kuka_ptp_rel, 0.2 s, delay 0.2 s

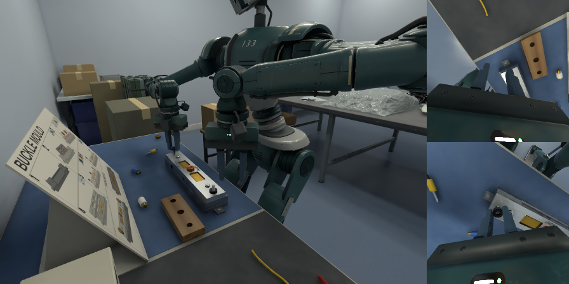R joints 63 35 -79 122 69 -97 43, 338 -95 878, -1 0 -100, -65 76 1, 20. L joints 95 72 -103 132 -94 83 -71, 330 273 930, 0 0 -100, 76 -64 0, 35. Torso joints 397. Base. Camera 589 646 1188, -46 -81 -36, -86 50 -3

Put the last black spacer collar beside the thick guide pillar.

R: PTP_REL {A1 -0.06, A2 0.01, A3 -0.04, A4 -0.02, A5 -0.08, A6 0.06, A7 -0.02}
R: GRIP(0.4)
